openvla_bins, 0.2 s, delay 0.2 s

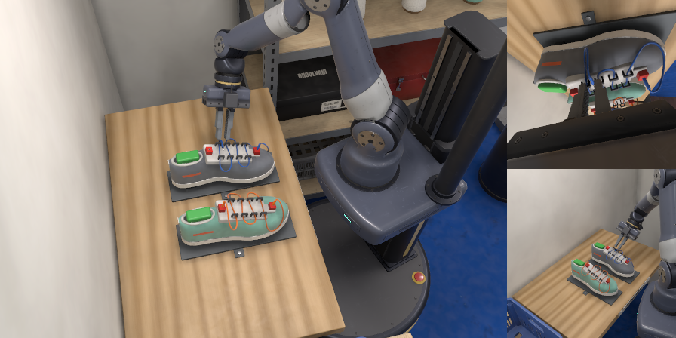R -78 -88 1391, -11 95 30, 93 -1 36, 12. Base. Camera 1239, 0 -56 -83

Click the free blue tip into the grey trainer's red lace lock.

128 128 128 126 128 128 28 128 128 128
